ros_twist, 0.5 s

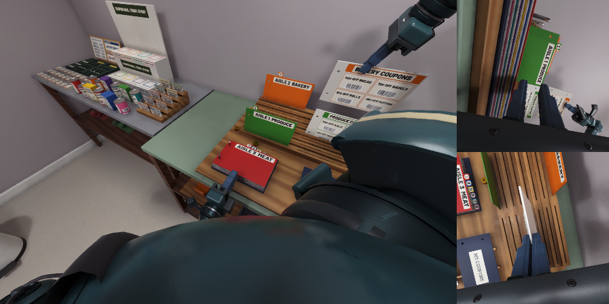R 251 -638 342, 37 0 -93, 41 -90 16, 2. L 310 -222 73, 44 -90 3, 3 5 100, 18. Base. Head -35 49. Camera 93 -45 515, 54 -38 -75, -58 -81 0

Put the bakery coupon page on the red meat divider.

right_twist: {linear: {x: 0.069, y: 0.166, z: -0.006}, angular: {x: 0.56, y: 0.24, z: -0.01}}
right_gripper: {position: 0.000}
left_twist: {linear: {x: 0.030, y: 0.064, z: 0.082}, angular: {x: -0.54, y: -0.33, z: 0.01}}
left_gripper: {position: 0.018}
cmd_vel: {linear: {x: 0.000, y: 0.000}, angular: {z: 0.000}}
head: {pan: 0.00, tilt: 0.00}
